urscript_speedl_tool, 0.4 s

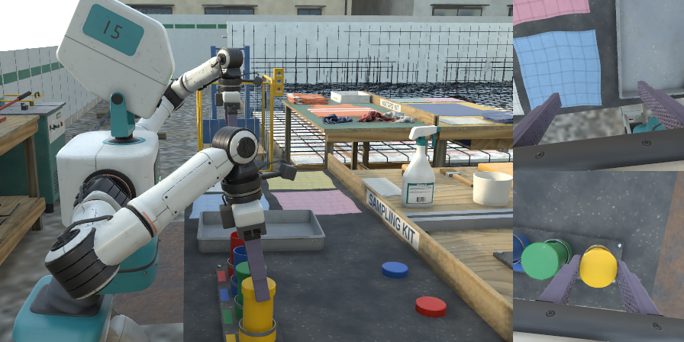R 7 437 902, 16 99 2, 12 0 -99, 59. L -76 329 1621, 0 100 0, 12 0 -99, 128. Base. Camera 558, 0 24 97, 100 0 0

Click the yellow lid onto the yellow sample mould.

speedl(in_tool([0.001, 0.000, -0.008, 0.00, 0.00, -0.02]), a=5) # right
rq_move(150) # right
speedl(in_tool([0.000, 0.000, 0.000, 0.00, 0.00, 0.00]), a=5) # left
rq_move(0) # left
set_base([0.000, 0.000, 0.000])
